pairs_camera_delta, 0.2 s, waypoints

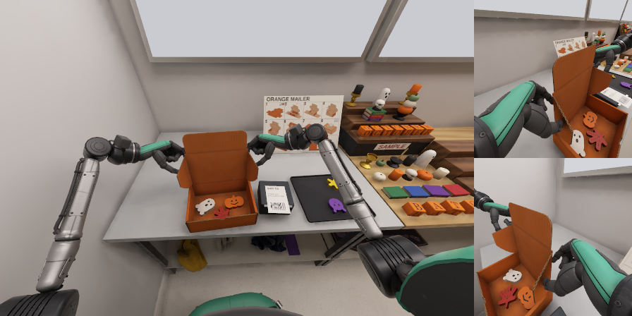R 52 4 565, -58 74 35, -56 -67 48, 23, tips 15 20 124, 15 73 125, 6 43 74, -10 40 66, -22 39 60. L -185 24 537, 61 64 47, -34 75 -58, 23, tips 15 -20 124, 15 -73 125, 6 -43 74, -10 -40 66, -21 -39 59. Base. Head -9 40. Camera 1382, 1 -73 -68

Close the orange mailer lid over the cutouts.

R: position x=-12 y=+11 z=-10 rotation rx=+5.3 ry=-0.2 rz=+0.3 grip=-1 thumb thumb_x=+0 thumb_y=+0 thumb_z=+0 index index_x=+0 index_y=+0 index_z=+0 middle middle_x=-1 middle_y=+0 middle_z=+0 ring ring_x=-1 ring_y=+0 ring_z=+0 little little_x=+1 little_y=+0 little_z=+0 | L: position x=+16 y=+8 z=-7 rotation rx=+5.1 ry=-0.3 rz=+0.4 grip=+1 thumb thumb_x=+0 thumb_y=+0 thumb_z=+0 index index_x=+0 index_y=+0 index_z=+0 middle middle_x=+0 middle_y=+0 middle_z=+0 ring ring_x=+0 ring_y=+0 ring_z=+0 little little_x=+0 little_y=+0 little_z=+0 | base forward=+0 left=+0 turn_left=+0.0
